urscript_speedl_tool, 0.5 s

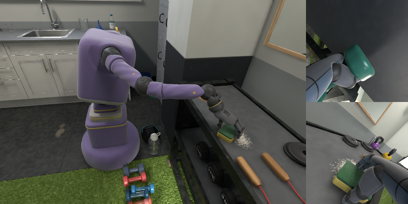R 355 514 539, 19 98 -4, 65 -16 -74, 77, tips 17 -5 106, 26 88 107, 7 88 107. L 71 680 1265, 59 -78 -20, -74 -62 24, 0, tips 17 -40 103, 26 -43 105, 7 -43 105. Camera 1380, 1 56 83, 100 -2 0

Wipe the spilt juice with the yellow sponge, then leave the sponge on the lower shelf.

speedl(in_tool([-0.001, 0.000, -0.001, 0.00, 0.00, 0.00]), a=5) # right
rq_move(151) # right
set_thumb([0.000, 0.030, -0.001]) # right
set_index([0.000, -0.030, 0.000]) # right
set_middle([0.000, -0.030, 0.000]) # right
speedl(in_tool([0.001, -0.001, 0.000, 0.00, 0.00, 0.00]), a=5) # left
rq_move(255) # left
set_thumb([0.000, 0.000, 0.000]) # left
set_index([0.000, 0.000, 0.000]) # left
set_middle([0.000, 0.000, 0.000]) # left
